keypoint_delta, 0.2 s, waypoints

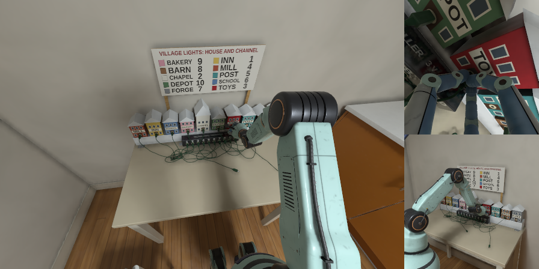R 206 595 658, -13 46 88, 82 -44 35, 1, tips 0 -13 145, 0 -1 139, -11 6 146. Base. Camera 1503, 0 71 70, 100 0 0

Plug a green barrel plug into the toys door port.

R499502505492502497508494504t500520488i488493490m527486479 B500500500
